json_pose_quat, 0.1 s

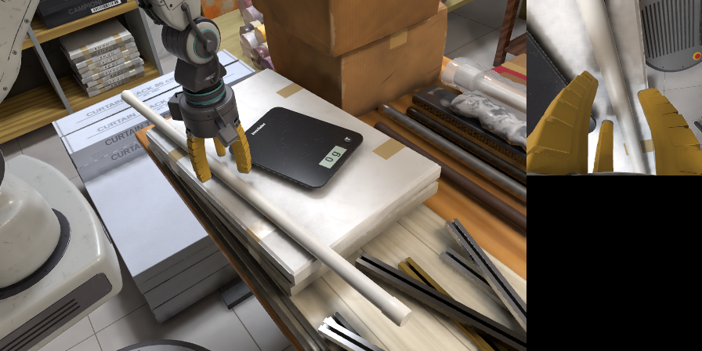R 400 14 122, 0 0 -100, -100 2 0, 57. Camera 104 -540 664, 41 61 -68, 75 -65 -13
{"arm": {"position": [0.400, 0.014, 0.122], "rotation": [0.001, 0.699, -0.715, 0.000], "gripper": 0.057}}

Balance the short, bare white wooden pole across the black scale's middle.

{"arm": {"position": [0.400, 0.014, 0.112], "rotation": [0.000, 0.699, -0.715, 0.001], "gripper": 0.056}}
